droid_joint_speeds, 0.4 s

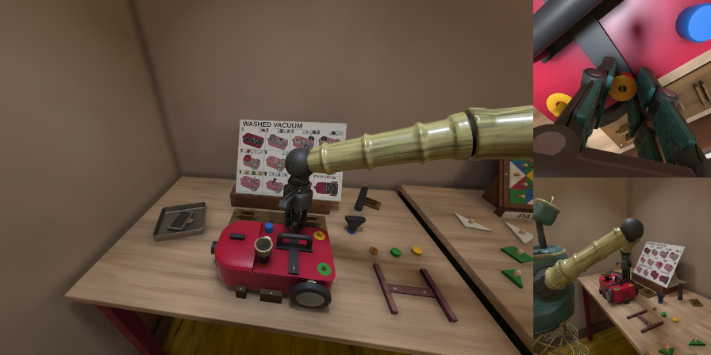R joints 122 17 64 111 -64 -68 -60, 609 92 154, 0 -1 -100, 63 78 -1, 24. Torso joints 589. Base. Camera 135 29 625, 81 28 -52, 33 -94 0

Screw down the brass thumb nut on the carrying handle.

[0.25, -0.13, -0.28, -0.01, 0.27, 0.25, 1.85, 0.87, -0.004, 0.000, 0.000, 0.000]
